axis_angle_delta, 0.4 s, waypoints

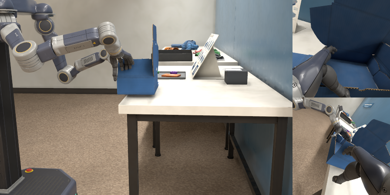R 573 -181 897, 0 24 -97, 18 96 23, 84, tips 16 11 126, 20 105 120, 4 114 116, -13 119 113, -28 117 92. L 606 67 854, 30 -76 -58, -94 -32 -8, 96, tips 15 36 106, 21 -129 107, 4 -130 109, -13 -131 105, -32 -127 80. Base. Camera 853 -1531 1090, -12 97 -21, 99 12 -1

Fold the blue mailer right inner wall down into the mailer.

right position: 0.7 2.9 -0.2; rotation: -0.51 -0.32 0.80 6.8; gripper: 9.6; thumb: -0.1 -2.9 -0.7; index: 0.1 0.7 0.1; middle: 0.0 -0.4 0.6; ring: 0.0 -0.6 0.5; little: 0.0 -0.7 0.6
left position: 0.0 0.0 -0.1; rotation: -0.70 0.72 0.04 0.4; thumb: 0.0 0.0 0.1; index: 0.0 0.1 0.1; middle: 0.0 0.0 0.0; ring: -0.1 0.0 0.0; little: 0.0 -0.1 -0.2
base: 0.0 0.0 0.0
